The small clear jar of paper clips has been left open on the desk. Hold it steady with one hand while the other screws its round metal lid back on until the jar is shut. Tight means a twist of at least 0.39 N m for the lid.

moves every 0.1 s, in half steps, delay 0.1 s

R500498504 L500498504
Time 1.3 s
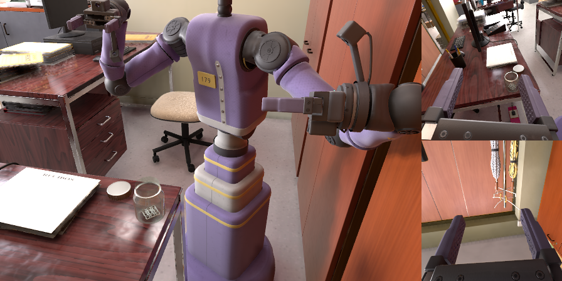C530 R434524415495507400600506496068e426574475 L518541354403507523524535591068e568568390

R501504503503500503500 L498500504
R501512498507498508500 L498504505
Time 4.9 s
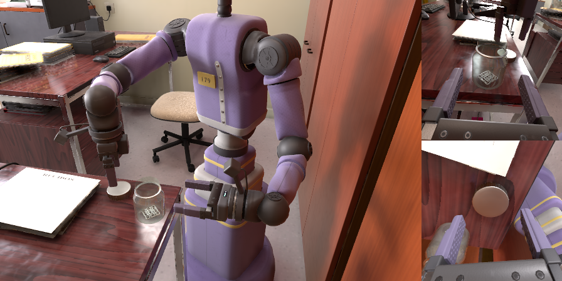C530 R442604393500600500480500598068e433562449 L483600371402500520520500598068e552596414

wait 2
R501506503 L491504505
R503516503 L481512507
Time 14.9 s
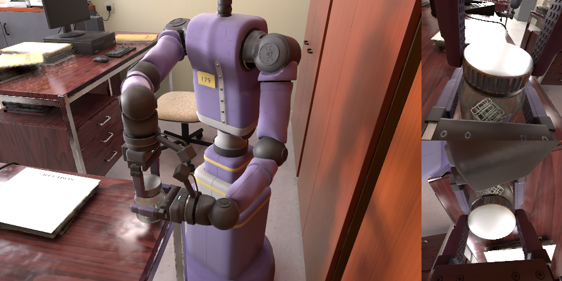C530 R466597375500600500471500404055e457556431 L460606377404500527527499596064e536597411

R498500504
L497498501
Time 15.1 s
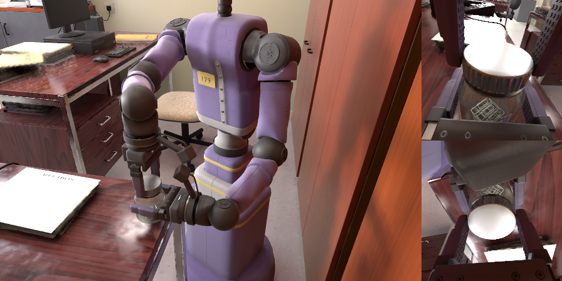C530 R466597375500600500468500405068e458556431 L460606377403500525525500597068e536597412

L499498502498492499500
R499494506 L504498502
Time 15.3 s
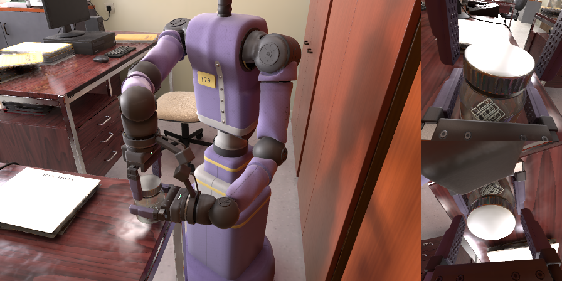C530 R466597375500600500466500406068e457556431 L459606377402500522522500598068e536598413

R500488504 L508498501
R502480505e499484497 L518498499
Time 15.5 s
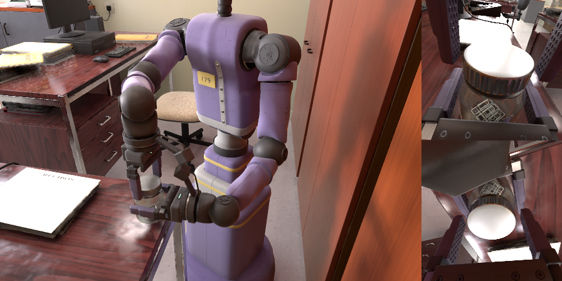C530 R465597375500600500465500406068e457555431 L460606376402500521521500598068e537598414

R501474507e493478497 L528498497
R499462506e495472498 L537496495
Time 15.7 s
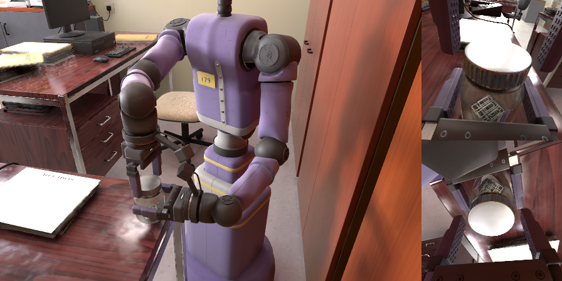C530 R466594375500600500465500406068e456553431 L462606376402500521521500598068e539598414

R500456504e500464496 L547494493
R500456504e502464496 L554488492
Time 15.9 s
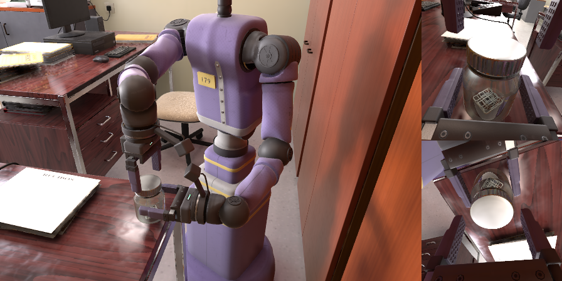C530 R466590375500600500465500406068e456549430 L467605375402500521521500598068e543598414

R499462506e502470496 L557486491
R499472506e502478501 L545488492
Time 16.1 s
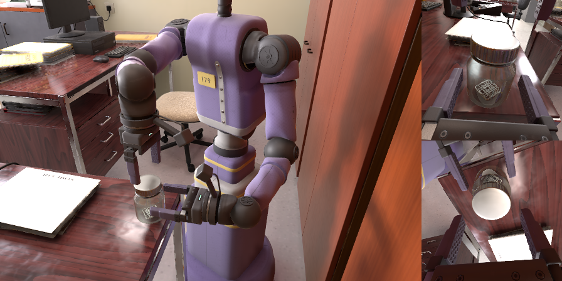C530 R466585375500600500465500406068e455546430 L474604374402500521521500598068e547598414

R499482506e503482499 L528490495
R499492506e505492498 L513492499
